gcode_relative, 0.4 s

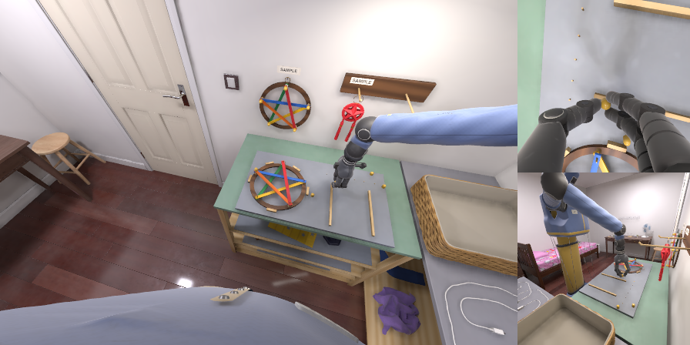R 798 -207 85, 13 0 -99, -98 -16 -13, 5, tips 0 -15 177, 15 13 179, -15 13 178. Base. Camera 132 13 885, 60 17 -78, 27 -96 -1

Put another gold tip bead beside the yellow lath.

G91 G1 X-36.0 Y76.5 Z11.9 A0.3 B-9.2 C6.1 S0.0
